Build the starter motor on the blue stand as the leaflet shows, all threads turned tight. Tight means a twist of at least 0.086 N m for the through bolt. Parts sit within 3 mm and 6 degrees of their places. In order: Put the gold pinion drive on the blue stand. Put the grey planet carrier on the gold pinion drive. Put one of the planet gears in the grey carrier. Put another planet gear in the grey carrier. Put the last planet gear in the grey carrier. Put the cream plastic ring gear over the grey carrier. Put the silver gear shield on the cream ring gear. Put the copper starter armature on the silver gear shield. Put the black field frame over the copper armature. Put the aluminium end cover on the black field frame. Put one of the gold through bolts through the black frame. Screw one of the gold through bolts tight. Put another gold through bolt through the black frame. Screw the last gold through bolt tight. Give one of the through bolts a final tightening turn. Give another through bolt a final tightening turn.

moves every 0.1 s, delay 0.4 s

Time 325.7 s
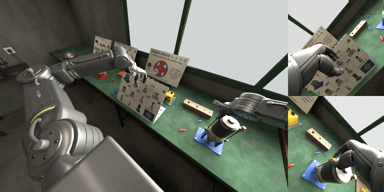C545 R597604319500600500565501576001t512530604i515550605m505537557r492534552l483533546e607531235 L496586363500600500424500436034t512484605i520438605m505437606r492466555l482467550e408552320

R500499496500525500500t507521491m500500498r500501498e486498518
R501499496500525500500e483494519
R500499496500521500500e483492517
Re488495512
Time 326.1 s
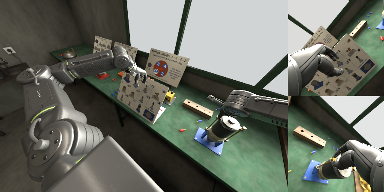C545 R598604318500600500583500555000t510530604i515549605m505537555r492534550l482533544e604531239 L496586363500600500424500436034t512484605i520438605m505437606r492466555l482467550e408552320

Rt510521491r499501499l500501499
hold
hold
hold
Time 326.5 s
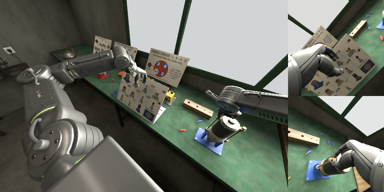C545 R597605318500600500595500531000t509531604i516549605m505537553r492535548l482534544e600529244 L496586363500600500424500436034t512484605i520438605m505437606r492466555l482467550e408552320

Rt508516493i501484493
Rt503506498i500495498
Rt499500500i500501500
Rt499499500i499501500
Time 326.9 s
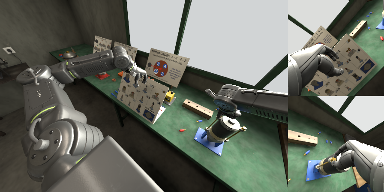C545 R597604318500600500597500526000t510530604i516549605m505537553r491536547l482535543e598529246 L496586362500600500424500436034t512484605i520438605m505437606r492466555l482467550e408552320

Rt499498500i499501500
Rt500497500i500501500
R500500498i500501500
hold
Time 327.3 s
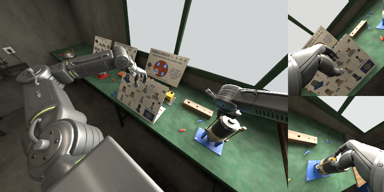C545 R597604318500600500597500526001t511530604i516550605m505537553r491536547l482535543e598528246 L496586363500600500424500436034t512484605i520438605m505437606r492466555l482467550e408552320

R500500498500499500500i500501499
R500500500500492500500
R500500501500483500500
R500499501500468500500
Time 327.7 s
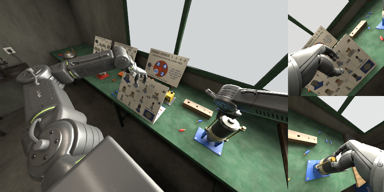C545 R597604318500600500597500526006t510527604i516553605m505537553r491536547l482535543e598529246 L496586363500600500424500436034t512484605i520438605m505437606r492466555l482467550e408552320

R500499499500458500500t501498500i499500500m500499504r500500501l500499501e519498474
R500499498500463500500t502497501i498500501m500499506r500498505l500498505
Rm500499506r500499504l500499504
Ri498500501m500500505
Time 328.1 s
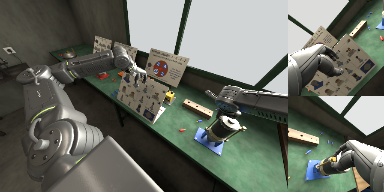C545 R597605318500600500595500532007t510526604i516554604m505537553r491536547l482535543e599529245 L496586363500600500424500436034t512484605i520438605m505437606r492466555l482467550e408552320

Rt501500500i499500500m500500504r500499503l500500501
Rm500500502l500500501
Rm500501502r500499503
Rl501500501
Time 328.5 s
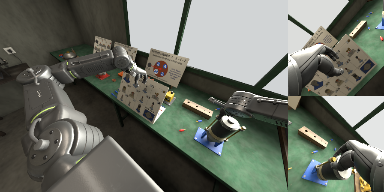C545 R597605319500600499574500567009t511523605i514555605m505536559r491534551l482533547e604528239 L496586363500600500424500436034t512484605i520438605m505437606r492466555l482467550e408552321

Rl501500501
Rr500500501l501500501
Rl500500501
Rt500505500i500496500l500500502
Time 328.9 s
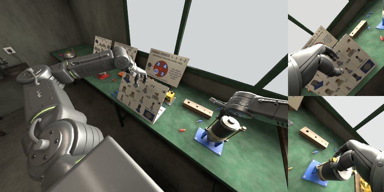C545 R597605319500600500574500567009t512524605i513555605m506536562r491533554l481533548e605528238 L496586363500600500424500436034t512484605i520438605m505437606r492466555l482467550e408552320

hold
Rt500505500i500495500
Rt500505500
Rt500502500i500499500
Rt501510496i502489496m500500499r500501499l500500499
Rt503520491i504479491m500500497r500500498l500500498
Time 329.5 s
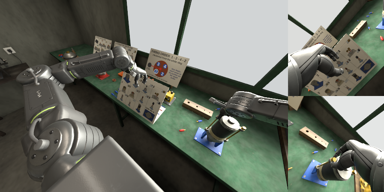C545 R597605319500600500574500567005t512527605i513552605m506537563r491533555l482533550e605528238 L496586363500600500424500436034t512484605i520438605m505437606r492466555l482467550e408552320

Rt504527487i506473486r500500497l501500498
R500499498501504500500t503526488m500500497l501500498
R501499498501511500500i505474487m500500497r500500498l501501498
R501499497500518500500r500500498
R501499497500523500500m500500497r500500498l500500498e489500515
R501499497500524500500
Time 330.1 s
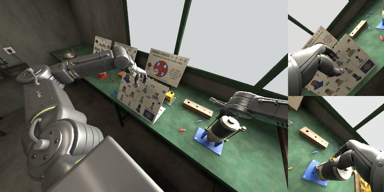C545 R597605319500600500574500567001t513530604i513550605m506537560r492533553l482533549e604528238 L496586363500600500424500436034t512484605i520438605m505437606r492466555l482467550e408552320

R501499496500525500500m500500497r500500498l500500498
R501499496500525500500
R500499495500525500500t506526487m500500498r500501498l500501498
R500499494500525500500e485500517
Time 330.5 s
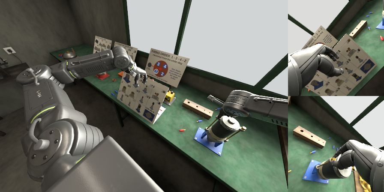C545 R598605318500600500584500555001t512530604i514549605m506537557r492533551l482534546e603528240 L496586363500600500424500436034t512484605i520438605m505437606r492466555l482467550e408552320

R500499494500525500500t509526487m500501498e481496519
R500499493499521499500e482494516
R500498494499514499500r500501499l500501499e487496511
hold
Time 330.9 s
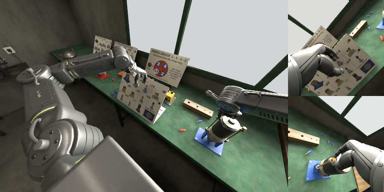C545 R598605318500600500595500530000t509530604i515549605m506537554r492534549l482534544e600529244 L496586362500600500424500436034t512484605i520438605m505437606r492466555l482467550e408552320

hold
hold
Rt509526487r500501499
Rt507520491i502481491
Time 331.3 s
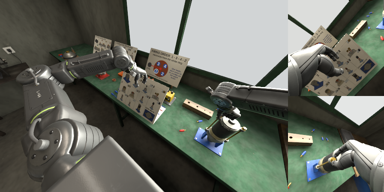C545 R598605317500600500600500507000t510531604i515549605m506538553r492534548l482535543e594527249 L496586362500600500424500436034t512484605i520438605m505437606r492466555l482467550e408552319

R500499495t502507498i500493498r499500500
Rt499500500i501500500r500499501
Rt498499500i501502500
Rt498498500i500503500
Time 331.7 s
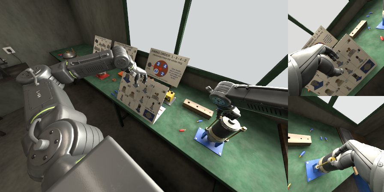C545 R598604317500600500600500505001t511530604i515549605m506538553r492535547l481536543e594527250 L496586362500600500424500436034t512484605i520438605m505437606r492466555l482467550e408552319

Rt500497500i500503500
R500500498t500496500i500505501
Ri500506501
Ri500506501
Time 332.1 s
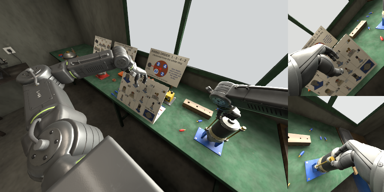C545 R598604317501600500600499504002t511529604i515550605m506538552r492535547l481536543e594527250 L496586363500600500424500436034t512484605i520438605m505437606r492466555l482467550e408552320

Ri500506501
R501500499501499501500i500507501
R501500501501492501500
R501500503500483500500
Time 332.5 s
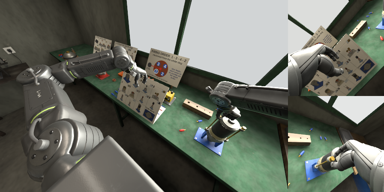C545 R598604317500600500600500505006t511526604i515551605m506538552r492535548l481536543e594527250 L496586363500600500424500436034t512484605i520438605m505437606r492466555l482467550e409552320

R501500503500469500500
R500500501500457500500i499503500
R500499499500449501500t501498500i499498499m500499504r500500502l500499501e530504466
R500499498500445500500i498496499m500498506r500499505l501497503
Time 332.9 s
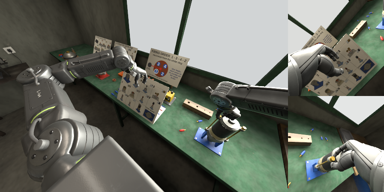C545 R598604318500600500600500508009t511525604i516555605m506538552r492535548l481536543e594527250 L496586363500600500424500436034t512484605i520438605m505437606r492466555l482467550e409552320

R500499498501444500500m500498506l501498505
R500500498501444500500t501500500m500500505l500499503
R500499498501444501500m500500504r500500502l500500502
R500499499501446501500m500500502r500500502l500500501e519517474
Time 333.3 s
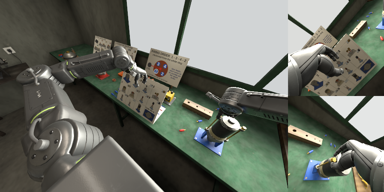C545 R598604319500600499586501552011t511524604i515558605m506537554r492535549l481535543e600527243 L496586363500600500424500436034t512484605i520438605m505437606r492466555l482467550e408552320

R501498499502460501500m500500502
Rr500500502l500500501
Rl500500501
R499499499l500500501
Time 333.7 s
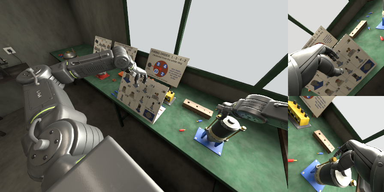C545 R597605319500600498540501592009t512524604i513555605m506536561r492534553l482533547e608529232 L496586363500600500424500436034t512484605i520438605m505437606r492466555l482467550e408552320

R499499499500499500500l500500501
Rl501500501
hold
R500500498
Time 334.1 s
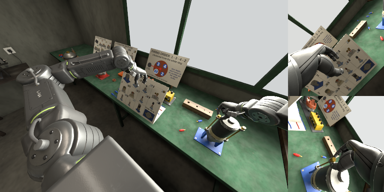C545 R598604319500600500513500599009t512524604i513555605m506536562r492534555l482533548e612533227 L496586363500600500424500436034t512484605i520438605m505437606r492466555l482467550e408552320

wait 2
Rt501504501i500497501
hold
Ri500496500
Rt500506500i500494500
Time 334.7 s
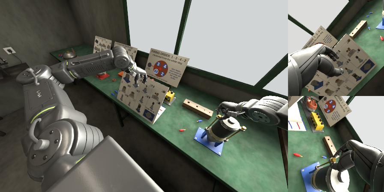C545 R597604319500600500513500599009t512524604i513555605m506536562r492534555l483533549e612533227 L496586363500600500424500436034t512484605i520438605m505437606r492466555l482467550e408552320

Rt500506500i500494500
Rt500502499i500498499
Rt501512495i502488495m500500499r500500499
Rt502522490i504479490m500500497r500500497l500500498
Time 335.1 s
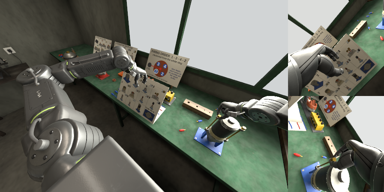C545 R597604319500600500513500599004t513527605i513552606m506536562r492534555l483533549e612533227 L496586363500600500424500436034t512484605i520438605m505437606r492466555l482467550e408552320

Rt504528486i506473486
Rm500500497
R500499498500504500500m500500497r500500498l500500498
R501499498500512500500t503526487r500500498
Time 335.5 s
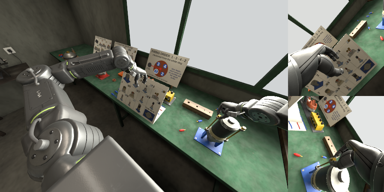C545 R597604319500600500513500599002t513529605i513550606m506536562r492534555l483533549e612533227 L496586363500600500424500436034t512484605i520438605m505437606r492466555l482467550e408552320

R501499498500519500500m500500497r500500498l500500498
R502499498500523500500
R502499498500525500500t505526488m500500497r500500498l500501498
R503499497500525500500
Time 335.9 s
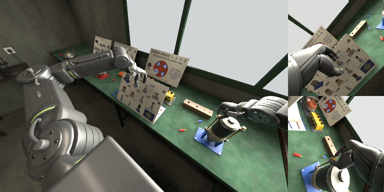C545 R597605319500600500515500599000t513530604i513550605m506537558r492534552l482533547e612533227 L496586363500600500424500436034t512484605i520438605m505437606r492466555l482467550e408552320

R503499497500525500500e493496512
R503499496500525499500m500501498r500501498l500501499
R503499495500526499500t508527487l500501499
R503499495500526499500
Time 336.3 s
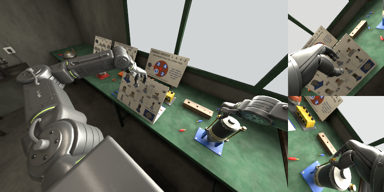C545 R598605318500600500538500592000t510530604i513549605m506537555r492533550l482534545e611532229 L496586363500600500424500436034t512484605i520438605m505437606r492466555l482467550e409552320

R504499494500522500500
Rt509527487r499501499l500500499
hold
hold
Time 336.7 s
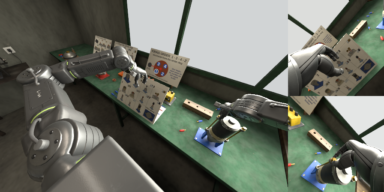C545 R598605318500600500562500578001t509530604i514549605m506538553r492534548l482535543e609531232 L496586363500600500424500436034t512484605i520438605m505437606r492466555l482467550e409552320

R502499495
hold
Rt504525488i505478488r500501500
Rt503508497i502490496m500500502r500500501l500500501
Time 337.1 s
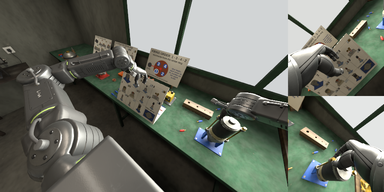C545 R598605318500600500573500568001t511530604i514549605m506538553r491535547l482535543e608531235 L496586362500600500424500436034t512484605i520438605m505437606r492466555l482467550e409552319

Rt500494502i499503501m500499504r500499505l501498502
Rt501487502i499510501r500499504l500499503
Rt501487502i499511501m499499506r500498504l501498505
Rt503487502i499510501m499500504r500499504
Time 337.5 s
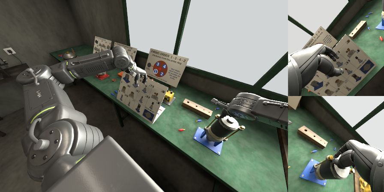C545 R599605318500600500574500567000t513538602i514544604m506538552r491536547l482535542e606531236 L495586363500600500424500436034t512484605i520438605m505437606r492466555l482467550e408552321

Rt501494501i499504501r500500504
R500499499500497500500t500498500i499500500m500500502l500500502
R498499501500489500500t500501500i500498500m500500502e501498497
R497499502500477500500r500500501
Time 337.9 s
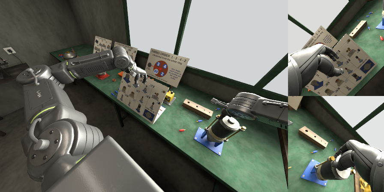C545 R598605318500600500574500568007t513526604i513554605m505536558r492534552l482533547e607531236 L496586363500600500424500436034t512484605i520438605m505437606r492466555l482467550e408552320

R497500501500462500500m500500502l500500501
R499500499500450500500e514505476
R500500498500443501500
R502499498501448501500
